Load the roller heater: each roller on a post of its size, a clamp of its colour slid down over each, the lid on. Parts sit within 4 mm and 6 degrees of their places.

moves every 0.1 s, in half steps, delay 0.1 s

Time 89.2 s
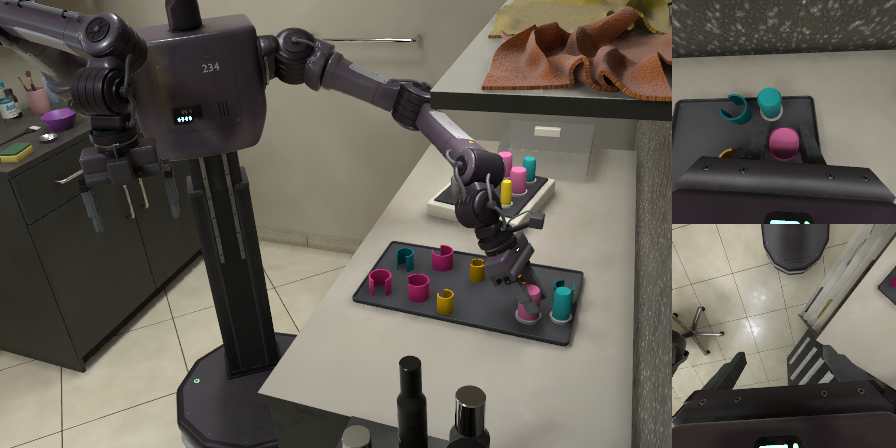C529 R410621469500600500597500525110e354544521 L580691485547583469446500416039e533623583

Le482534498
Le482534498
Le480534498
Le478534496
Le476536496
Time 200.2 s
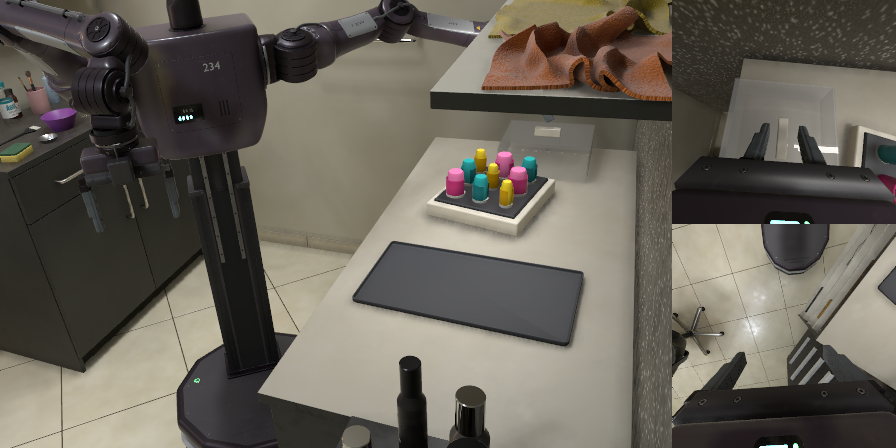C529 R409621469500600500597500525110e354544521 L636666660552583477460500408040e527588650

hold
hold
L498518502
L496538506
L496546504
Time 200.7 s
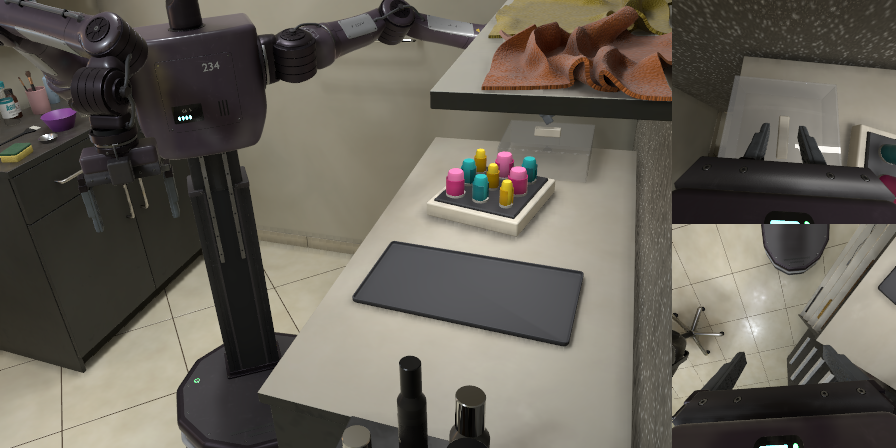C529 R409621469500600500597500525110e354544521 L636670660552583478461500408040e528591650

L496540502
L496522500
L496506500
hold
L496496502500500500474
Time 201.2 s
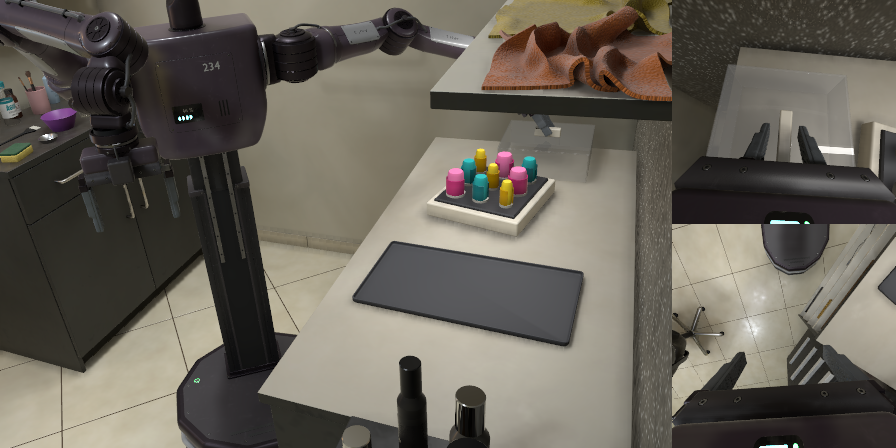C529 R409621469500600500597500525110e354544521 L636676660552583478461500408040e528595648

L496496502
hold
hold
hold
L496498502500500498493
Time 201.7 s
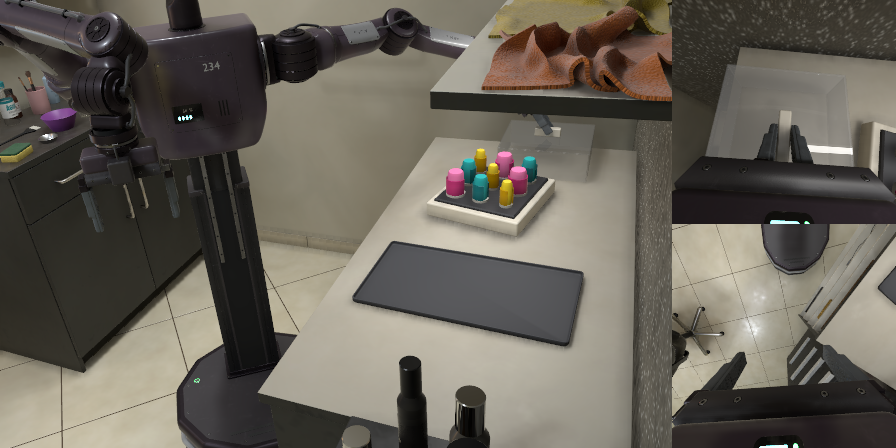C529 R410621469500600500597500525110e354544521 L636676661552583478461500408018e528595648

hold
hold
L496480502500500500504
L496460502
L494432500
L490410496
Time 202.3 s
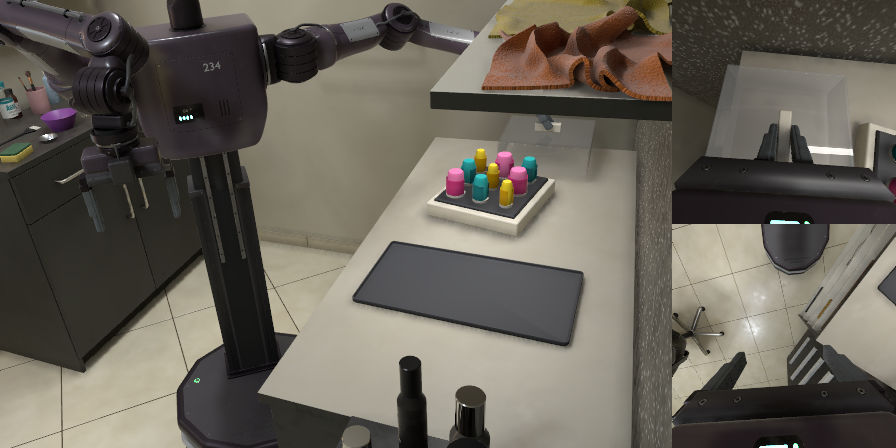C529 R410621469500600500597500525110e354544521 L636669661551583478461500408018e527589650

L484404490
L478410480e474448518
L476428474e474456516
L474450472498504498500
L476470474498518500500
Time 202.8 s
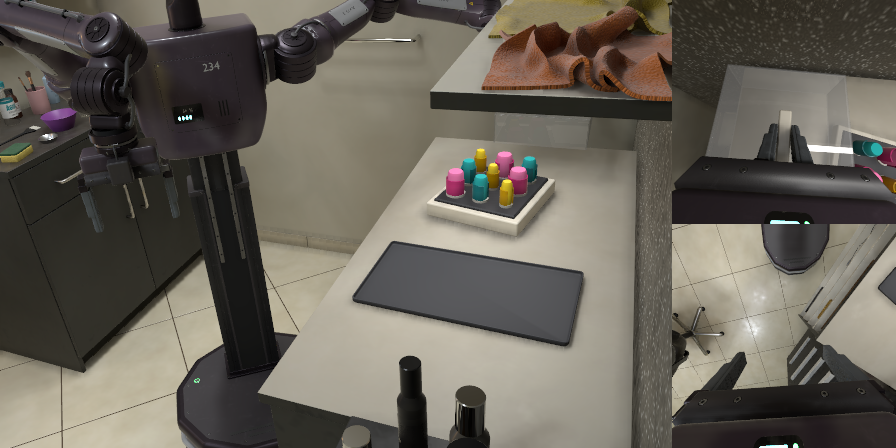C529 R409621469500600500597500525110e354544521 L631648655552583477460500408018e519573655

L478480478500532500500
L478486478500536498500
L476486476500536498500
L474486474500536500500
L470488472500536500500
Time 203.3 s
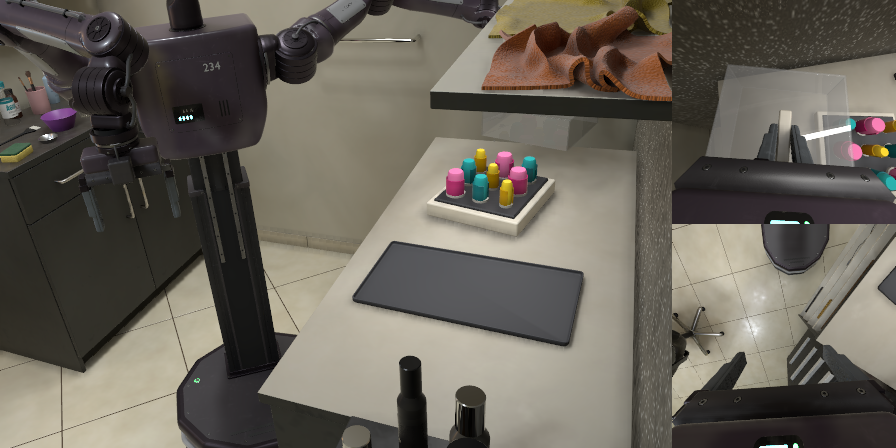C529 R410621469500600500597500525110e354544521 L625645648541583462432500427018e519570654

L466492468498536500500
L464492466498536500500
L462494464500534500500
L460496462500534500500
L460496460500536498500
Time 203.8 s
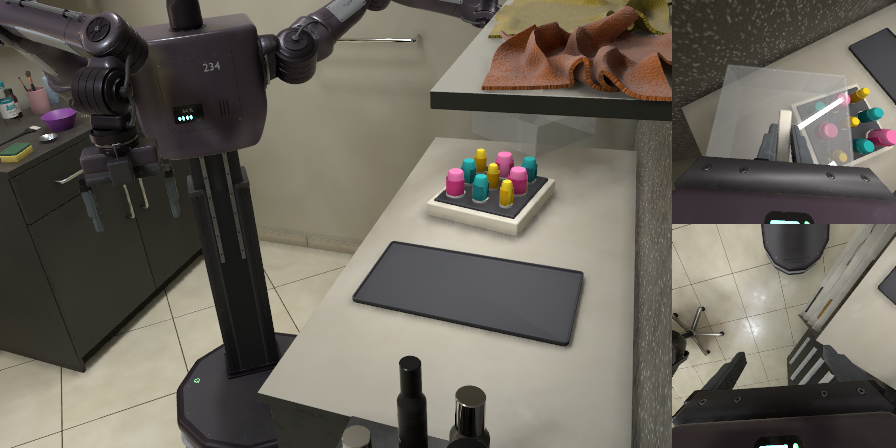C529 R410621469500600500597500525110e354544521 L616644637525583450411500455018e518567653

L460496460500536498500
L458496460498536500500
L458494462498536502500
L460496462500536500500
L460496462500536500500
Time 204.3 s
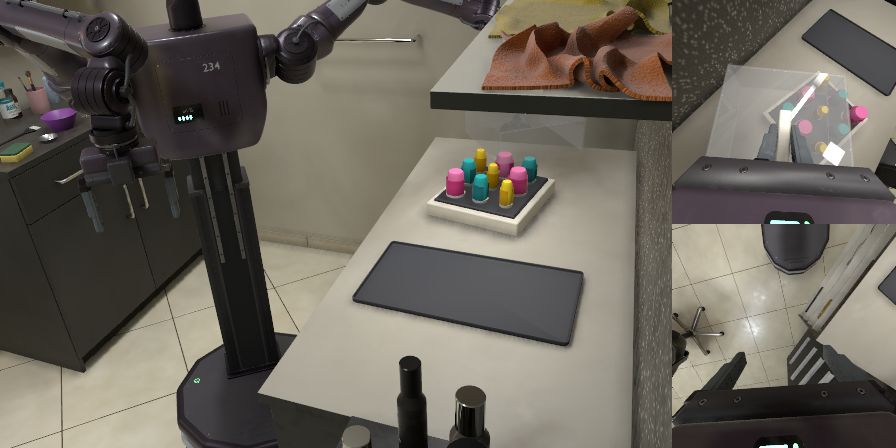C529 R410621469500600500597500525110e354544521 L606644626506583444401500489018e519563650

L458496462500536500500
L458496462498536500500
L458494464498536500500
L458494466500536500500
L460494466500536500500
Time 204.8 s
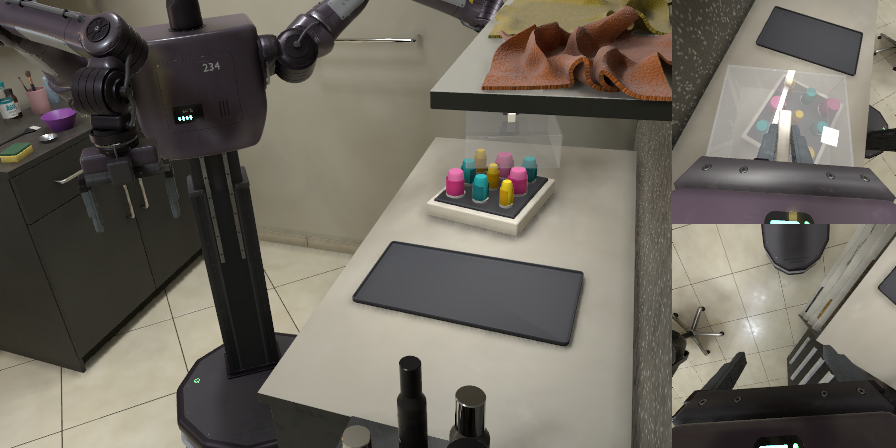C529 R410621469500600500597500525110e354544521 L595644615486583445403500525018e521558644

L460496464498536500500
L460496464498536500500
L460496466500536500500
L468500474500528500500
L476502484500520500500
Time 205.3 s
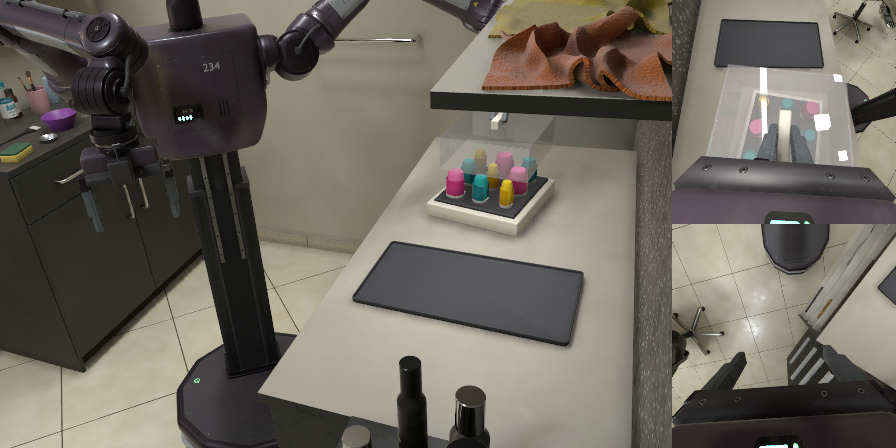C529 R410621469500600500597500525110e354544521 L585645605469583453417500555018e523554636

L486500494
L494496500498502500500
L498494502
hold
L498500500
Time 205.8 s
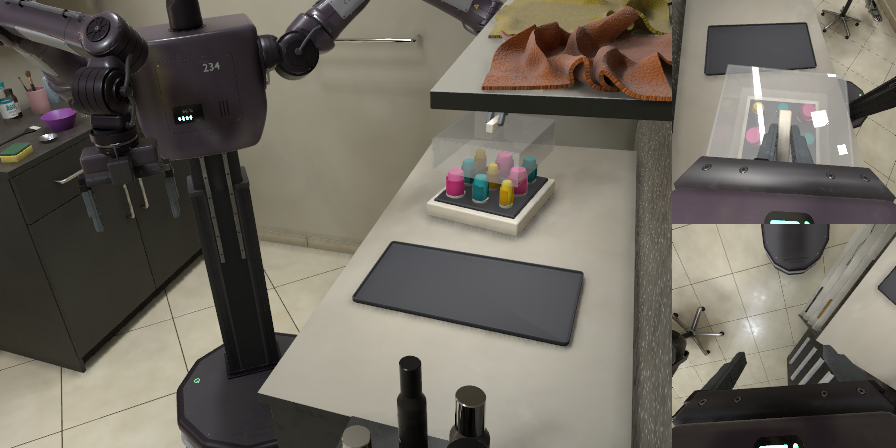C529 R410621469500600500597500525110e354544521 L584645604466582454419500559018e524554635

L496516498
L496536498500498498500
L496554500
L496564502
L498558502
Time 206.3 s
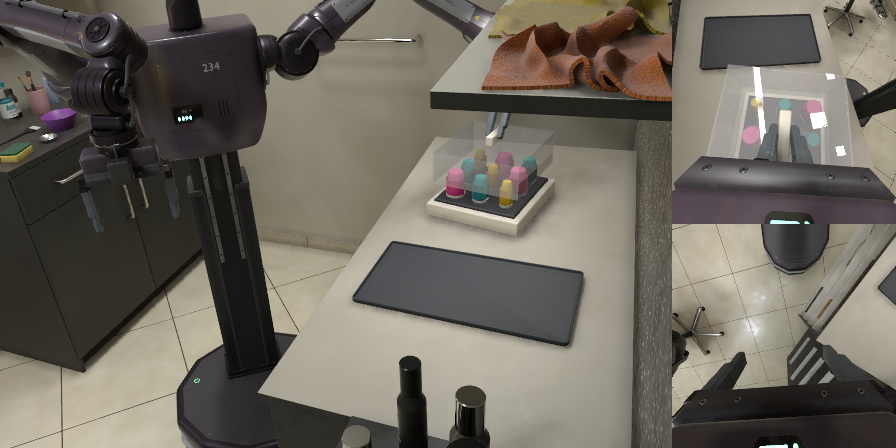C529 R410621469500600500597500525110e354544521 L583657603467583454419500558018e527559634

L498544502
L496532502
L496524502
L496510502
hold
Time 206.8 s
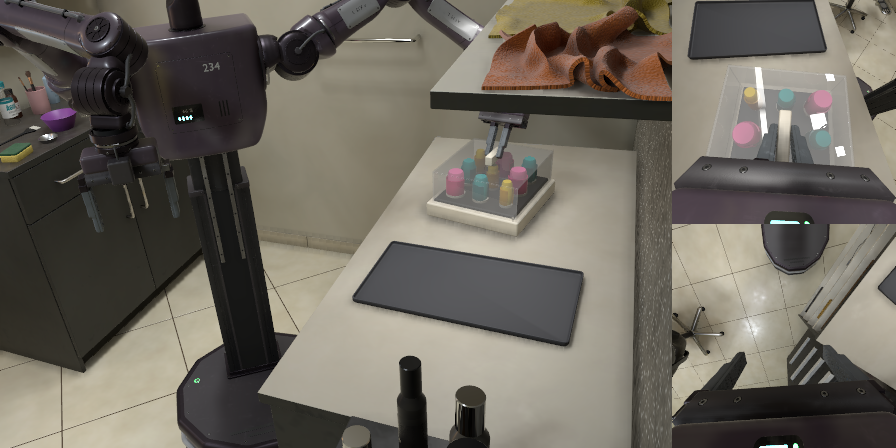C529 R409621469500600500597500525110e354544521 L583666603467582454419500558018e530565634

hold
L496504502500500500522
hold
hold
hold
hold
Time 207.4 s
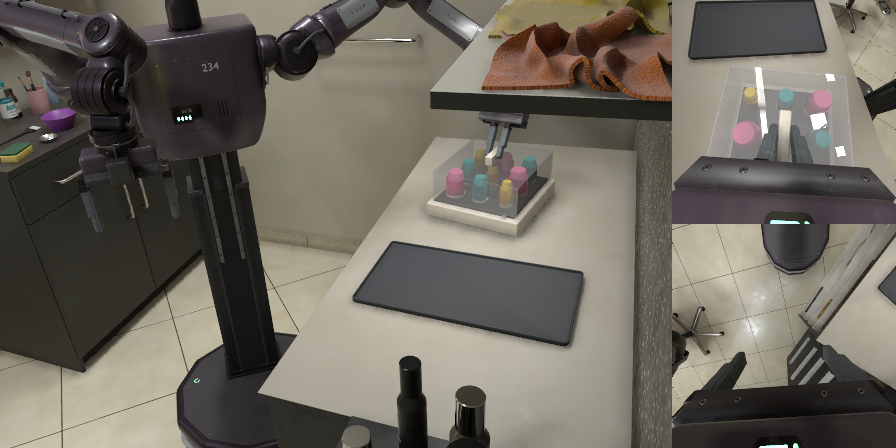C529 R409621469500600500597500525110e354544521 L583667603467582454419500558029e530565634

hold
L496492502
L496474502
L494454502
L486432506
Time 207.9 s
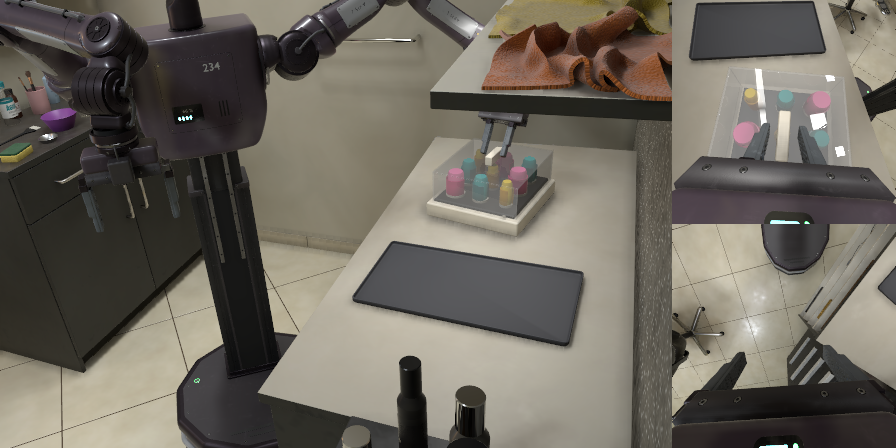C529 R410621469500600500597500525110e354544521 L583662604467582454419500558040e529562634

L472418512
L442438526e450442520
L418470534e446448524
L426488530500500500500
L448494524
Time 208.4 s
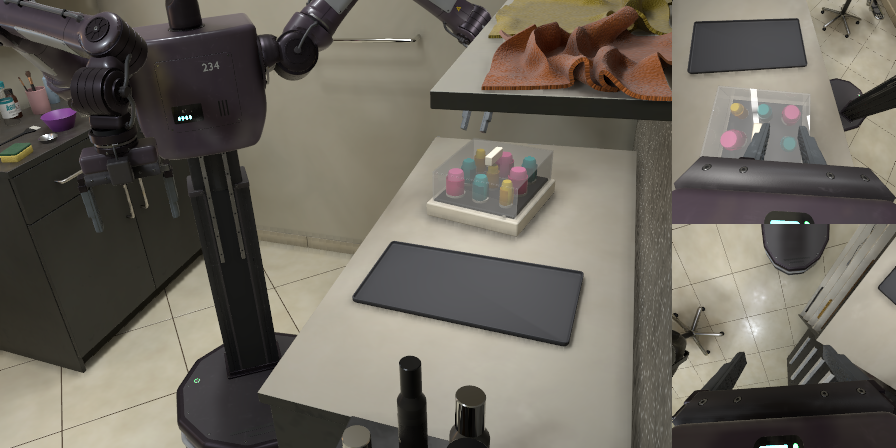C529 R409621469500600500597500525110e354544521 L568649610468583454418501558040e515547639

L474498512
L492500504
hold
hold
hold
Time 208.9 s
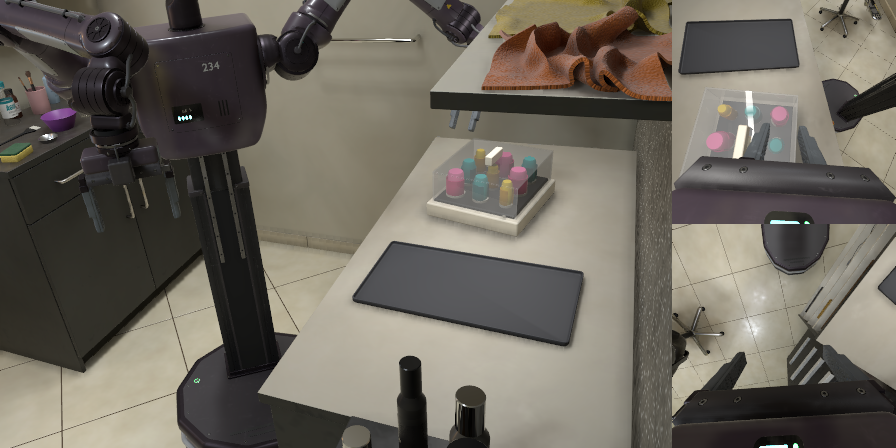C529 R410621469500600500597500525110e354544521 L565650611467583454419500558040e514545639

hold
hold
hold
hold
hold
hold
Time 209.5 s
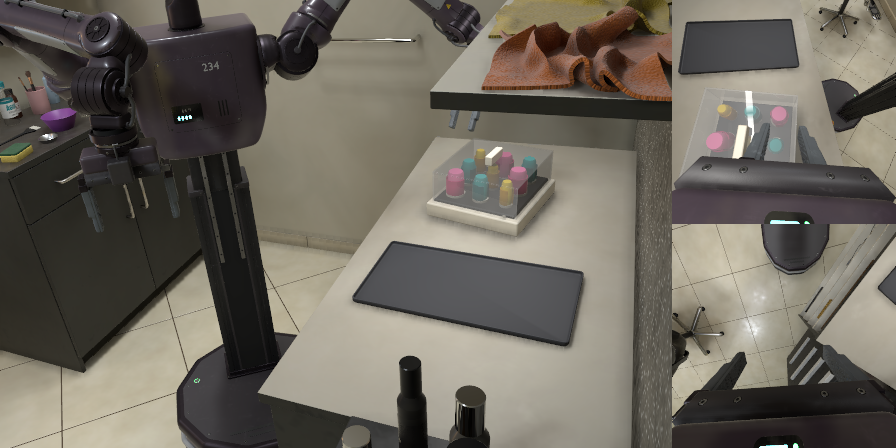C529 R410621469500600500597500525110e354544521 L565649611467583454419500558040e514545639

hold
hold
hold
hold
hold
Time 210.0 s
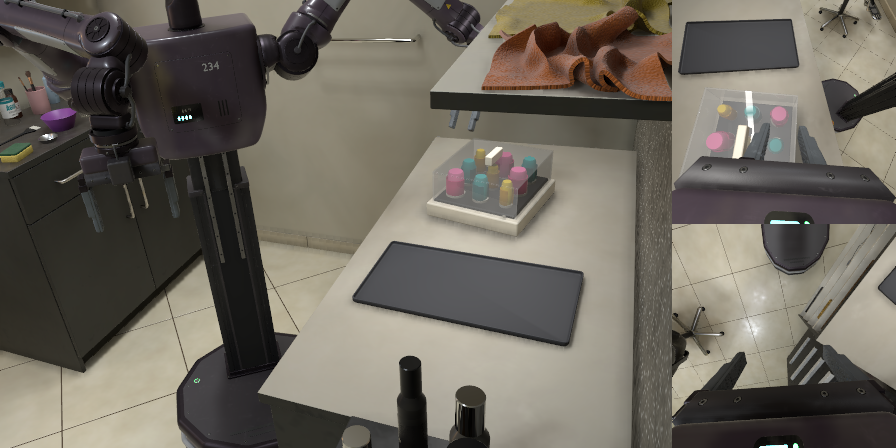C529 R409621469500600500597500525110e354544521 L565649611467583454419500558040e514545639

hold
hold
hold
hold
hold
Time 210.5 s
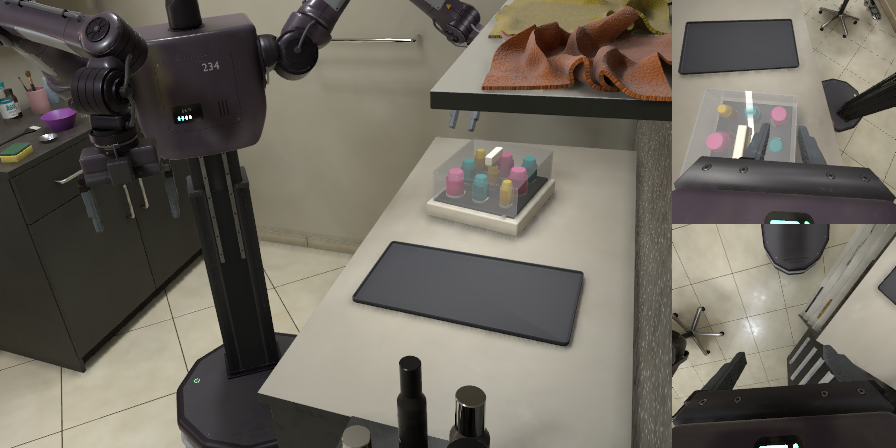C529 R410621469500600500597500525110e354544521 L565649611467583454419500558040e514545639

done
